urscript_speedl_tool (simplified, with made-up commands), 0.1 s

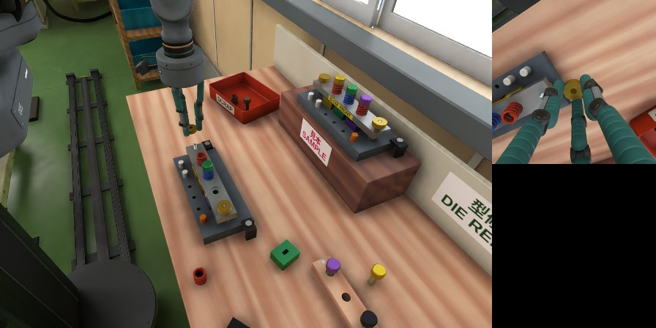R -140 489 631, 0 100 -1, -62 0 79, 27. Base. Camera 580, 1 70 71, 100 -1 0

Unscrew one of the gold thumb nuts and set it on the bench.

speedl(in_tool([-0.005, 0.045, 0.032, 0.01, 0.04, 2.01]), a=5)
rq_move(212)
set_base([0.000, 0.000, 0.00])
